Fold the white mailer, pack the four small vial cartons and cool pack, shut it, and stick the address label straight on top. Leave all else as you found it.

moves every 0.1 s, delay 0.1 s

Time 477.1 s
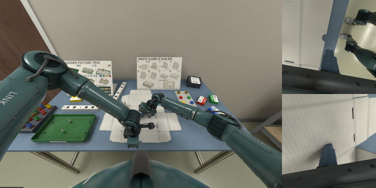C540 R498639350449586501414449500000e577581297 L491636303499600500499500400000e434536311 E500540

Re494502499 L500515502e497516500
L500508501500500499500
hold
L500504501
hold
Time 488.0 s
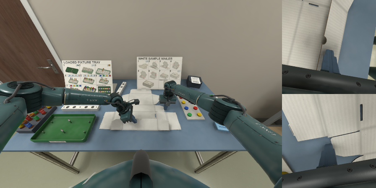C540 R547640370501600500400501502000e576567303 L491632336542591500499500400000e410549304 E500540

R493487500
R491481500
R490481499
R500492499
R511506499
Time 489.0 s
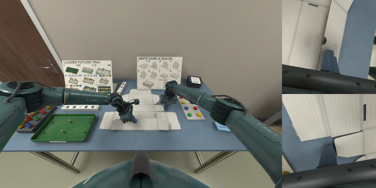C540 R549640370500600500400500502000e578567303 L491632336542591500499501400000e410549303 E500540

R501501501
hold
hold
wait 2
R493501502
R488500503500500501500
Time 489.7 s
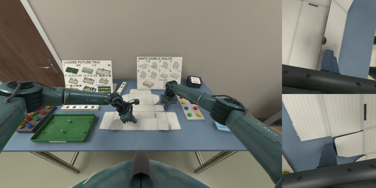C540 R549640370500600500400500502000e577567303 L491632336542591500499501400000e410549304 E500540

R489496502500500507500
R493491501500500514500
R492489500500500518500
R489488500500500518500
R485486500500499516500
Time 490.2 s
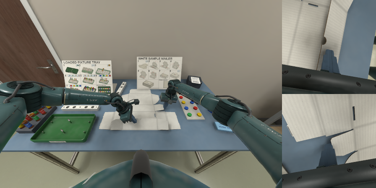C540 R545636371481598500402481502000e582567301 L490632336542591500499501400000e409549304 E500540

R481485500500499513500
R479488500500500502500
R479491500500500491500
R479491500500500485500
R479492500500500484500
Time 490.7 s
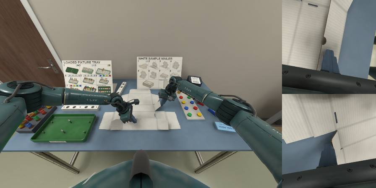C540 R536629371478597501403478502000e579564304 L491632336542591500499501400000e410549304 E500540

R479494501500500485500
R478498502500500486500
R475506502500500491500
R471514501
R474525501
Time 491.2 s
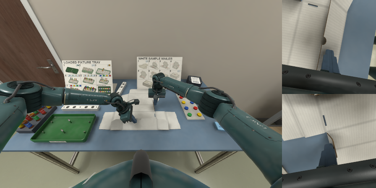C540 R524628371500600500400500502000e560562307 L491632336542591500499501400000e410549304 E500540

R480530501
R489521501
hold
hold
hold
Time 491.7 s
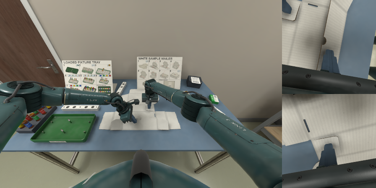C540 R516638371500600500400500502000e550565306 L491632336542591500499501400000e410549304 E500540

hold
R501498501
R504482501499500500500
R508465501498500500540
R513459502497500500540
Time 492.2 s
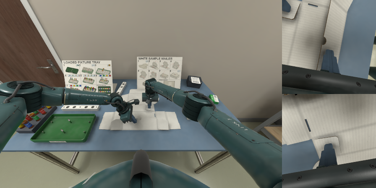C540 R518632371500600499400500502000e555562307 L491632336542591500499501400000e410549303 E500540

R517464503497500500540
R521484503498500500537
R522505503498500500500
R515520502497500500500
R504523502497500500500
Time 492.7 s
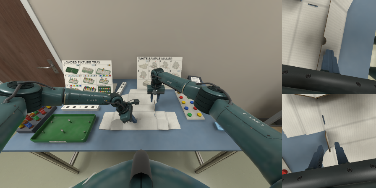C540 R527623372500600495400500502040e560559308 L491632336542591500499501400000e410549304 E500540

R499516501
hold
hold
R500500501500500500460
R500500501500500500460
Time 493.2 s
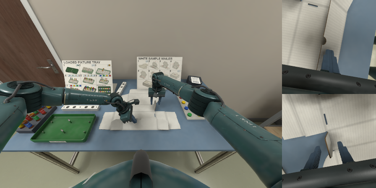C540 R528628372500600493400500502045e556560308 L491632336542591500499501400000e410549304 E500540

R500500500500500500460
hold
hold
hold
R500501501
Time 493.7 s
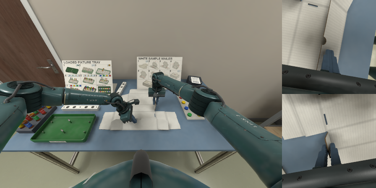C540 R527628372500600493400500502003e557560308 L491632336542591500499501400000e410549304 E500540

hold
hold
hold
R501500500505500499500
R501499497510500499500
R501499496514500500500e544508494
